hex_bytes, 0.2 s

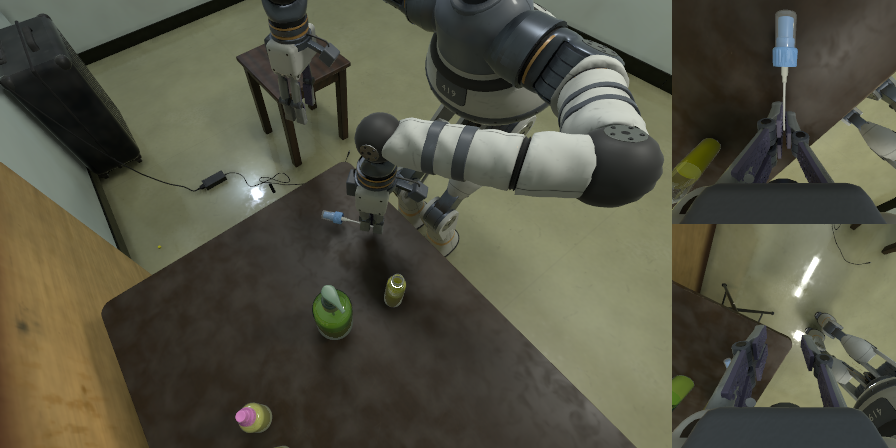R -94 473 561, 0 100 0, 44 0 90, 44. L 40 591 350, -1 100 -1, 26 1 97, 2. Camera 632, -5 86 51, 100 5 0

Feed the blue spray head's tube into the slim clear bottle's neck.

800800800800800800A207F48A68788058029ABFFF
